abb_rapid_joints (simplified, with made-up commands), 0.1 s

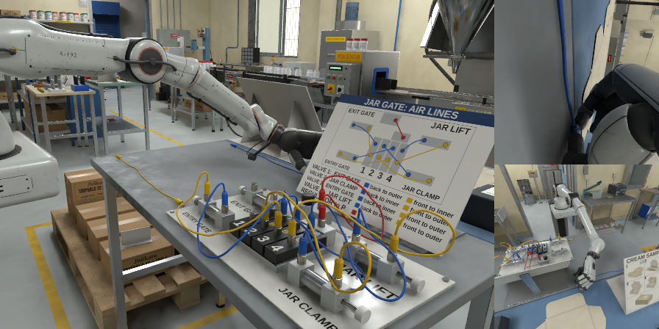R joints -3 86 36 114 -56 -123, 901 -175 7, -8 -82 -57, 100 -9 0, 0, tips 25 52 154, 26 80 156, 9 62 104, -14 57 93, -30 56 84. Torso joints 582. Base. Camera -2 -849 390, 63 72 -29, 76 -65 2
MoveAbsJ [-2.7,86.0,35.5,114.4,-56.1,-123.2], v10, fine, tool0;
g_MoveTo 0.0;
Set_thumb [24.6,51.9,153.8];
Set_index [26.4,80.5,156.1];
Set_middle [8.7,61.8,104.2];
Set_ring [-13.9,57.5,92.9];
Set_little [-30.2,56.0,83.8];
Set_torso [581.7];
Set_base [0.0,0.0,0.0];

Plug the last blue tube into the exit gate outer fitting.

MoveAbsJ [-2.8,85.7,36.0,114.5,-56.1,-123.1], v30, fine, tool0;
Set_thumb [27.6,71.9,142.8];
Set_index [30.4,59.5,143.2];
Set_middle [8.7,61.8,99.2];
Set_ring [-13.9,57.5,89.6];
Set_little [-29.1,56.0,80.5];
